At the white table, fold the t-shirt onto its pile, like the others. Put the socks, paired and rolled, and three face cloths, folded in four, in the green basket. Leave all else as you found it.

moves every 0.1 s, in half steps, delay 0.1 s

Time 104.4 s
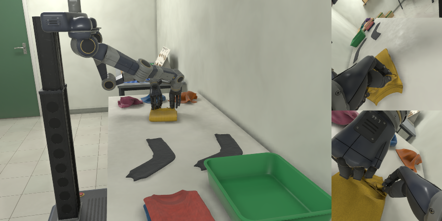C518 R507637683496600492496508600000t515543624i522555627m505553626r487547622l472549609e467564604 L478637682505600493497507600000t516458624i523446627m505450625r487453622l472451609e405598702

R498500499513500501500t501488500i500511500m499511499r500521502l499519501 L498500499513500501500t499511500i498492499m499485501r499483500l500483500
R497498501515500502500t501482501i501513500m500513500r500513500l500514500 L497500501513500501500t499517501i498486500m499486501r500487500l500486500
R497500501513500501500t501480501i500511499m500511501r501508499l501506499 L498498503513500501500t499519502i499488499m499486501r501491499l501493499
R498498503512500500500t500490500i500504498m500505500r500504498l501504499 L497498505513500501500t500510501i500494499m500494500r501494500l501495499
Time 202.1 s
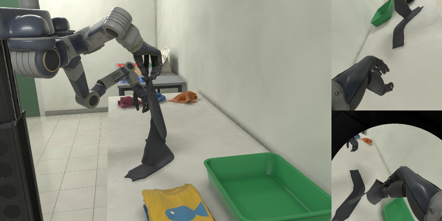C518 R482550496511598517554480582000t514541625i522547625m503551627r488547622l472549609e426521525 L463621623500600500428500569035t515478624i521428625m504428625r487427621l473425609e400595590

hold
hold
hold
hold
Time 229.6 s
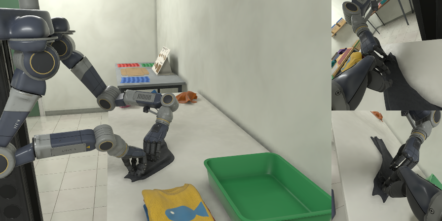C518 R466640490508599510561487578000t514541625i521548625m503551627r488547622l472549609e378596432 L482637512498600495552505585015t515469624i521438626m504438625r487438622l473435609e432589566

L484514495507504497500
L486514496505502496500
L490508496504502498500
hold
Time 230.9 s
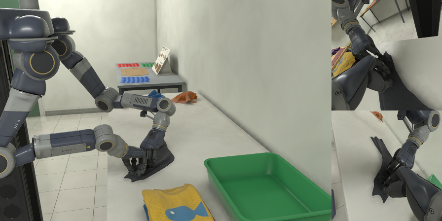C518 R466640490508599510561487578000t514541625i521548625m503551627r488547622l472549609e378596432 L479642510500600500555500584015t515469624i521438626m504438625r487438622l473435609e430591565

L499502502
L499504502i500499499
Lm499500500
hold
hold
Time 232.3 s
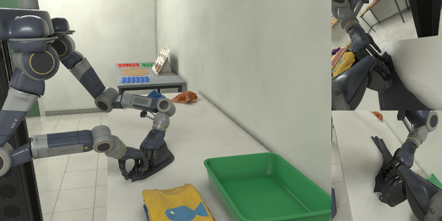C518 R465640488508599510561487578045t515516624i521576626m504577626r487576622l472579610e376595430 L479642511500600500555500584015t515469624i521438625m504438625r487438622l473435609e430591565

R493500496i500501500
R494500494
R494500494 Li500499500
R496500495 L497504501
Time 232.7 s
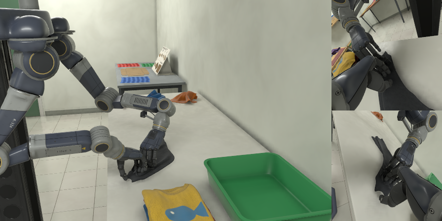C518 R464640487508599510561487578047t515516624i521578625m504578626r488578622l473580610e375594430 L479642511500600500555500584015t515468624i522438625m505438625r487438622l473435609e430591565

R495498497503498499500 Lt500500501m499499501
hold
R498500499500500500500
Li499499501
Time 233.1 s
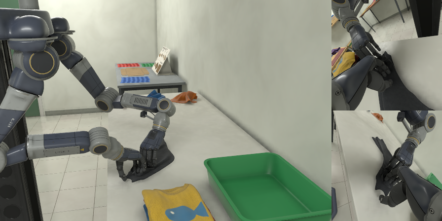C518 R463640486509599512561485578047t515516624i521578625m504578626r488578622l473580610e374593429 L479642511500600500555500584015t515468625i521438625m504438625r487438622l473435609e430591565

hold
hold
R496494500501500498500 Lt500501499
R495490497505500496500
R494488494506500494500 Lm500498500
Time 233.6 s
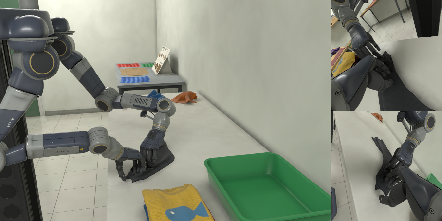C518 R463640486509599512561485578047t515516624i521578625m504578626r488578622l473580610e374593429 L479642511500600500555500584015t515468624i520438626m504438626r487438622l473435609e430591565

R494486494506500494500
R494486494506500494500 Li501499500
R496488495505502496500
R494488494505502496500
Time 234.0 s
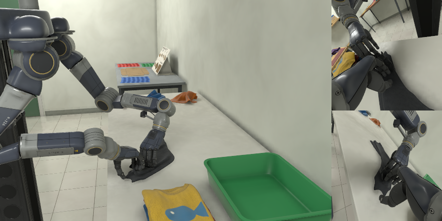C518 R462637485513598517560478577047t515516624i521578625m504578626r488578622l473580610e371590426 L479642511500600500555500584016t515469624i521438626m504438625r487438622l473435609e430591565

R493488496506500494500 Li500498500
R497492498 Lt500500501
Lm501499501
Lt500499500i500501500r500505500l500505500
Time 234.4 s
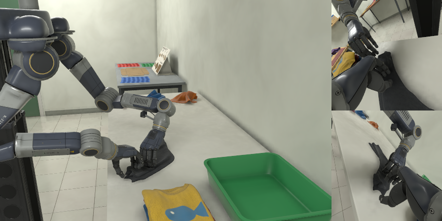C518 R462635484516597520560475576047t515516624i521578625m504578626r488578622l473580610e368588425 L479642511500600500555500584016t515469624i521438625m504438625r487438622l473435609e430591565

Lt501494498i500504499m500502499r500506500l500506500
Lt501493498i500505499
hold
R497494498t500501500r500497500l500497500 L497502501t500498499i500501500
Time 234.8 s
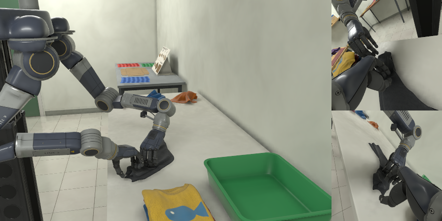C518 R462635484516597520560475576047t515516624i521578625m504578626r488578622l473580610e369588425 L479642511500600500555500584008t516464623i521441624m504440624r487443622l473441609e430591565

R494484487499502502500t500506500i500497500m500498499 L497494501t500504501i500496501m500497501r500495500l499495500
R492474476498504503500t500500501i499500500m500499499 L497484501t499512501i500490501m500491501r500490500l500491500
R491468466498506503500t500506500i500497500m500497500 L497480501t499515502i500488501m500489501r500486500l499487500
R490466456495506504500t500501500i500499500m500500501 L497478501i500491500l500490500
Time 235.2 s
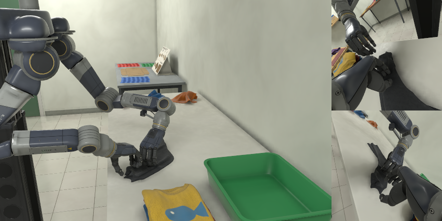C518 R461631480515597519562476575043t515518625i521577625m504576625r488576622l473578610e367587425 L479640511500600500555500584020t515470624i521435625m504434625r487436622l472435609e430591565

R491468447494506506500t500499500m500499500 L495478497r500493500l500493500
R493470441494508506500t500498500 L492478490501500498500
R494472439495508504500 L486478484501502498500
R495476437494508506500 L481480481501504498500
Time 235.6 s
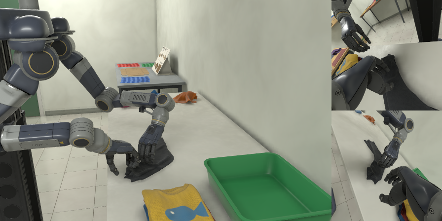C518 R459625470512598514566481573041t515519624i521575625m504575625r488576622l473578610e363584424 L479636509500600500555499584035t515478625i521428625m504428625r487427622l472426610e430591566

R496480436494508506500e497492493 L479482477
R495482437494508506500 L478484472503502499500
R497484441495506504500 L473486468503504499500
R498486447495506504500 L471490467501504498500
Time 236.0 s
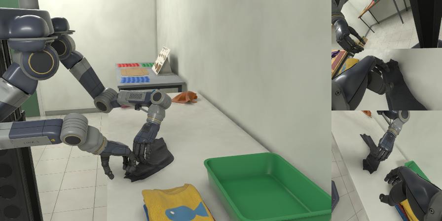C518 R458619453509599509571487569041t515519624i521575625m504575625r488576622l473578610e361582423 L474632503501600502557497582035t514478625i521428625m504428625r487427622l472426610e430591564

R496490455495506504500 L473494468502502497500
R496492465496504502500 L474496467504502498500
L473500468
L476506471501504498500
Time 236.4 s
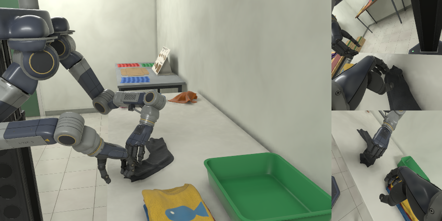C518 R458617444507600507574490567041t515519624i521575625m504575625r488576622l473578610e362582422 L468631496503600504559495581035t514478625i521428625m504428625r487427622l472426610e429592561

R499500502 L478512474
L481514481501502498500
L486518489
R497498501 L492518495
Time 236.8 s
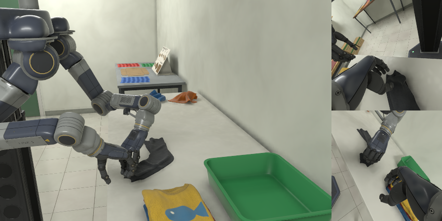C518 R458618444507600506574491567041t515519624i521575625m504575625r488576622l473578610e362582422 L464633491504600505560493580035t514478625i521428625m504428625r487427622l472426610e428593559

L497510498500502500500
hold
L497498501
hold
L499500502
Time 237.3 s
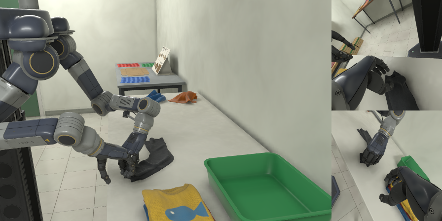C518 R458617444507600506574491567041t515519624i521575625m504575625r488576622l473578610e362582422 L464636490504600506561493579035t514478625i521428625m504428625r487427622l472426610e427593559

L499508502
L497514501
L496518502497500501500
L497518501
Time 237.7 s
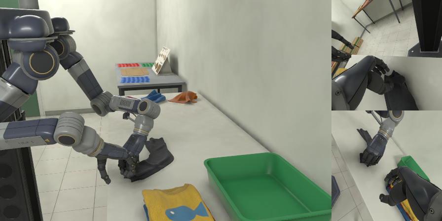C518 R458617444507600506574491567041t515519624i521575625m504575625r488576622l473578610e362582422 L464638490504600506561493579035t514478625i521428625m504428625r487427622l472426610e427593558

L499516502
L499514502
L497508501
L497502501
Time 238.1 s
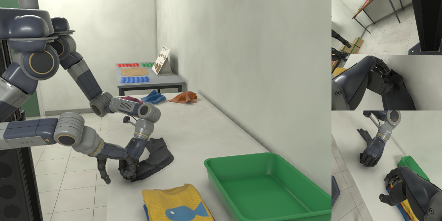C518 R458617444507600506574491567041t515519624i521575625m504575625r488576622l473578610e362582422 L464641490504600504561494579035t514478625i521428625m504428625r487427622l472426610e426594558

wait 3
L499500502
L499502502
hold
L497502501
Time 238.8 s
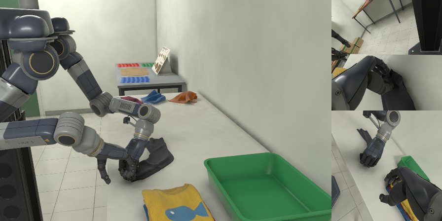C518 R458617444507600506574491567041t515519624i521575625m504575625r488576622l473578610e362582422 L464642490504600504561494579035t515478625i521428625m504428625r487427622l472426610e426594558

hold
hold
L499502502
Lt501500499
hold
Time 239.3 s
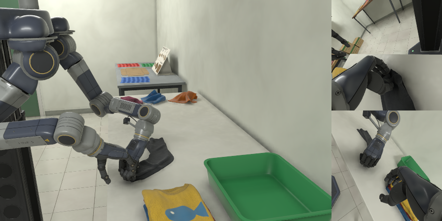C518 R458617444507600506574491567041t515519624i521575625m504575625r488576622l473578610e362582422 L463643490504600504561494579035t515478624i521428625m504428625r487427622l472426610e426594558

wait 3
Lt500496500i500504500m500505500r500505500l500504500
L497500501
L496500500i500504500m500505500r500505500l500505500
L494500498t500497500i500504500m500505500r500505500l500505500
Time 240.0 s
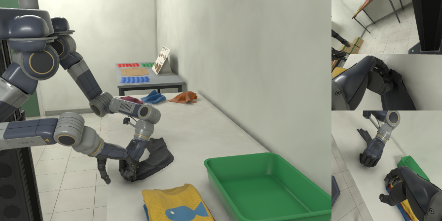C518 R458617444507600506574491567041t515519624i521575625m504575625r488576622l473578610e362582422 L464643490504600504561494579030t515476624i521431625m504432625r487431622l472428610e426594558

L494502498i500504500m500505500r500505500l500505500
Lt500497500i500504500m500505500r500505500l500506500
L496502500t500496500i500504500m500505500r500505500l500506500
L497502498i500505500m500505500r500505500l500506500
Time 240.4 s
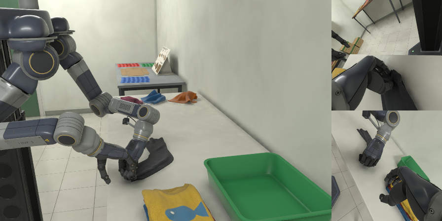C518 R458617444507600506574491567041t515519624i521575625m504575625r488576622l473578610e362582422 L463643489504600504561494579022t515474624i521436625m504438625r487437622l472436610e426594558

L497504498t500496500i500505500m500505500r500505500l500506500
L496504500t500495500i500505500m500505500r500505500l500506500
L496504500t500495500i500505500m500505500r500505500l500506500
L496504500499500502500t500494500i500505500m500505500r500506500l500506500
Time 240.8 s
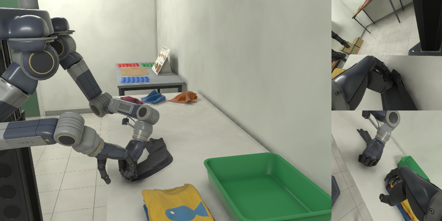C518 R458617444507600506574491567041t515519624i521575625m504575625r488576622l473578610e362582422 L462643488504600504561494579013t515471624i521442625m504445626r487444622l472444610e426594558

Lt500494500i500506500m500506500r500506500l500506500
Lt500493500i500506500m500506500r501506500l501505499
Lt501498499i500506499m500505499r501505500
Lt501496499i500506498m500502499
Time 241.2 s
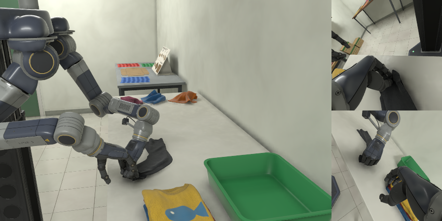C518 R458617444507600506574491567041t515519624i521575625m504575625r488576622l473578610e362582422 L462643488504600504561495579004t514468625i521447626m504451626r487451622l473451609e426594558

Lt501486496i499507497m500504498
Lt502478493i499509496m501505497
Lt503473491i498512495m501507496
L499498502
L501492506495500504500
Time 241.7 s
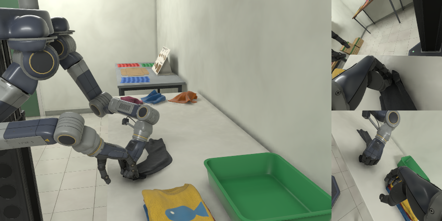C518 R458617444507600506574491567041t515519624i521575625m504575625r488576622l473578610e362582422 L462643488504600504561495579001t514466625i521449625m504451626r488453622l473451609e426594558

L504486509490500508500
L504482512487500509500
L505478510488500507500
L505478510490500508500
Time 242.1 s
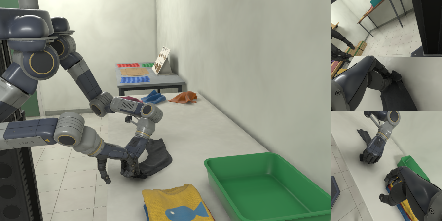C518 R458617444507600506574491567041t515519624i521575625m504575625r488576622l473578610e362582422 L463640490498600497561504579001t514465625i519448626m504450626r488453622l473451609e426594559

L507478512489500510500
L510484518486500510500
L514490523484500514500
L515490524481500514500
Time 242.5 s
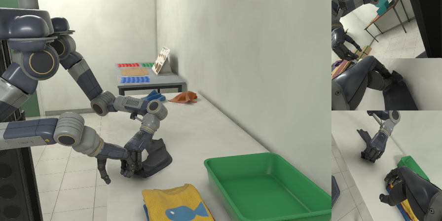C518 R458617444507600506574491567041t515519624i521575625m504575625r488576622l473578610e362582422 L465636492490599488560516578001t514465625i519448626m504450626r488453622l473451609e427593560

L517490522483500513500
L508494514
hold
L497500501500500500500
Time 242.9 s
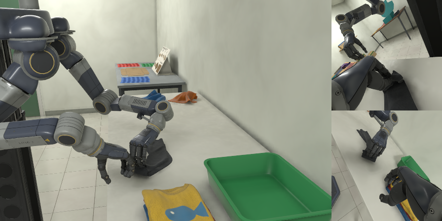C518 R458617444507600506574491567041t515519624i521575625m504575625r488576622l473578610e362582422 L468634496483596478559528576001t514465625i519448626m504450626r488453622l473451609e429592561

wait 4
L499500502
hold
hold
L504502512495500504500
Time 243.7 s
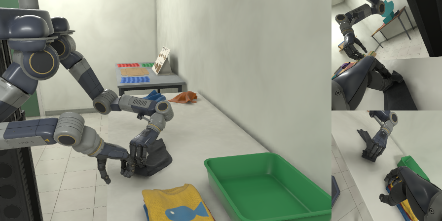C518 R458617444507600506574491567041t515519624i521575625m504575625r488576622l473578610e362582422 L468634496483596478559528576001t514465625i519448626m504450626r488453622l473451609e429592561

L512504522491500506500
L515504524488498507500
L515504521488500507500
L512508519491500506500
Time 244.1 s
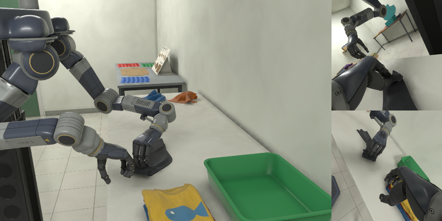C518 R458617444507600506574491567041t515519624i521575625m504575625r488576622l473578610e362582422 L470635499479594473557534575001t514465625i519447626m504450626r488453622l473451609e431591561

L509512515491500506500
L509516515492500505500
L509514513494500506500
L502508508
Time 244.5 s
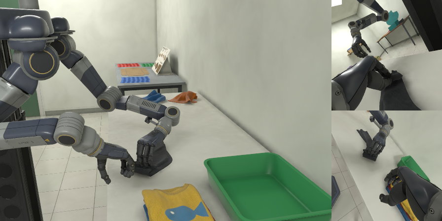C518 R458617444507600506574491567041t515519624i521575625m504575625r488576622l473578610e362582422 L473638502475591466555542572001t514465625i519447626m504450626r488453622l473451609e434588561

L500502504
hold
hold
L499500502503500495500
